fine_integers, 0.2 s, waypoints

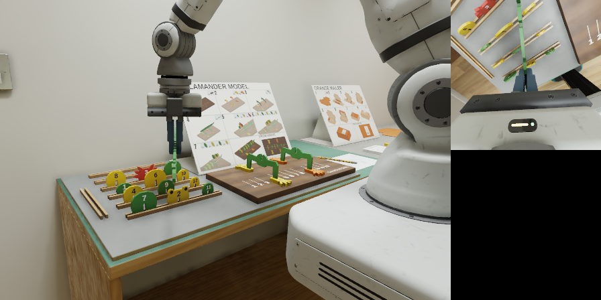R 471 208 137, 1 1 -100, -50 -87 -1, 4. Base. Camera -97 521 293, 76 -61 -24, -62 -78 2
47113,20765,13665,-30262,8083,-90,406,0,0,0

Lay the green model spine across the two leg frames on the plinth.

44771,15659,13744,-29559,10586,-18,26,21,-1,1
